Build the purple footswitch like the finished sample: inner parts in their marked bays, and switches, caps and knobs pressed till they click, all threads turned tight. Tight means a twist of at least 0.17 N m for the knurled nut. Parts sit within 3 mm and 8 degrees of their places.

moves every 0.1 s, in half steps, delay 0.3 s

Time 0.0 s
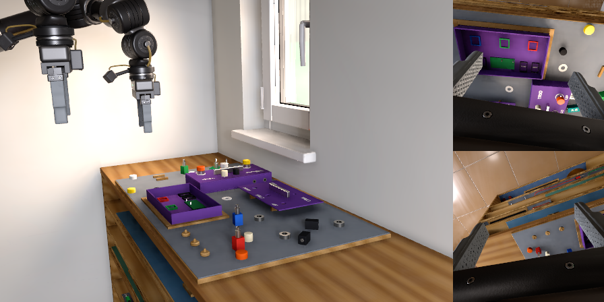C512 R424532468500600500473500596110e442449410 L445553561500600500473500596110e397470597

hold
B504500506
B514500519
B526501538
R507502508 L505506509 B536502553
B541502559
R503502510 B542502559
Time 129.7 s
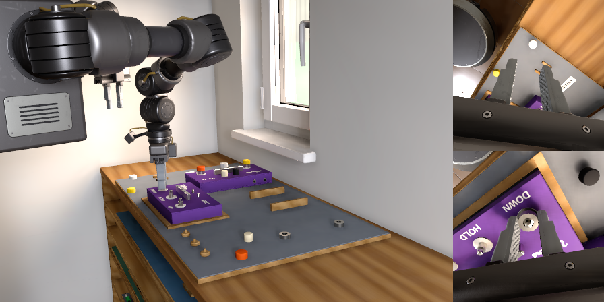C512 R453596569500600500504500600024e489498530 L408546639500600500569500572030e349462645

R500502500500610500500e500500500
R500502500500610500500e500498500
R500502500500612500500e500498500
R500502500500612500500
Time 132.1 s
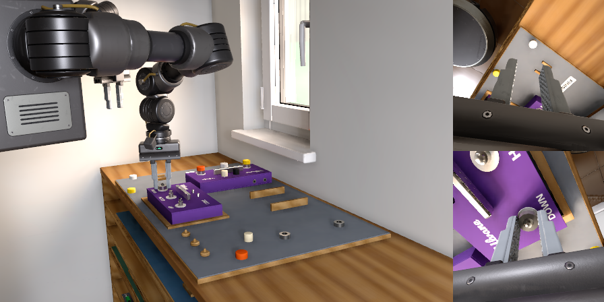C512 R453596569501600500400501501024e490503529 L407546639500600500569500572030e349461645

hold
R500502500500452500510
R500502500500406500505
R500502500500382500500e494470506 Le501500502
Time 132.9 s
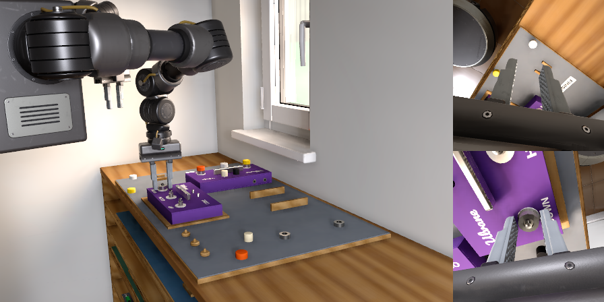C512 R453596569500600500408500460029e490501530 L408546639500600500569500572030e349462645

R502498499500380500500
R500498500500380500500e484466509
R500498500500382500500e490478506
R500498500500380500500
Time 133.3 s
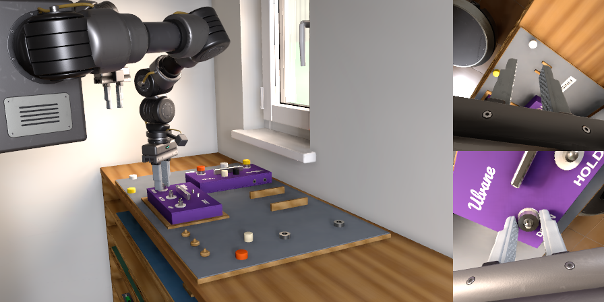C512 R453596569500600500469500405029e488494531 L408546639500600500569500572030e349462645

R500500500500382500500e502504499
R500500500501382502500
R500502500501382502500e503506498
R500500500500382500500e500496500
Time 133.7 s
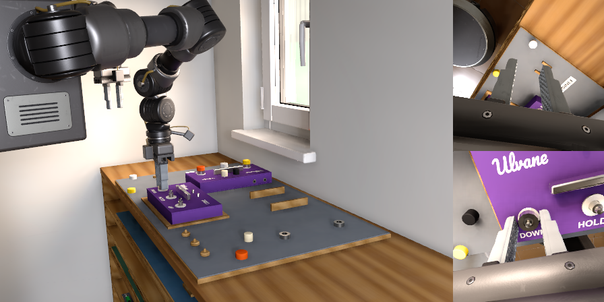C512 R453596569500600500551500414029e485489532 L407546639500600500569500572030e349462645

R499500498500380500500e502502499
R500498500500380500500e498498501
R500498500500380500500e502500499
R500500500500382500500e502500499
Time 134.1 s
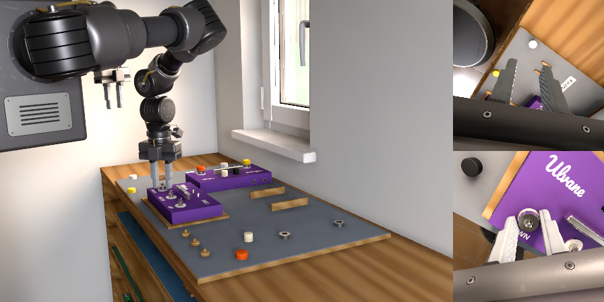C512 R453596569500600500598500479029e485490532 L408546639500600500569500572030e349462645

R500502500501380502500e502504499
R500500500501382502500e502500499
R500500500500380500500e500496500
R499500498500380500500e502502499
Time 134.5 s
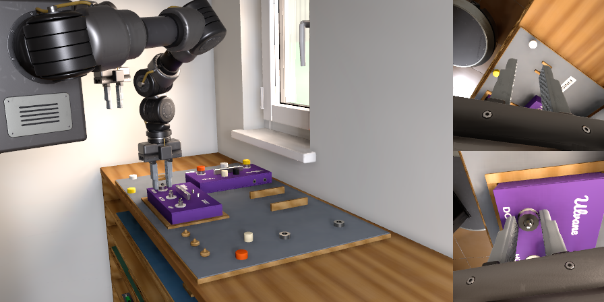C512 R453596569500600500580500560029e485490532 L408547639500600500569500572030e349462645

R500498500500380500500e500500500
R500500500500382500500
R500500500500388500500
R499500498500428500500
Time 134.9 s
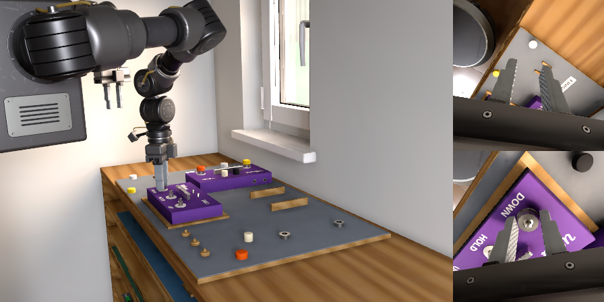C512 R452596569500600500498500600029e486490532 L407546639500600500569500572030e349462645

hold
hold
R502500499500500500500
hold
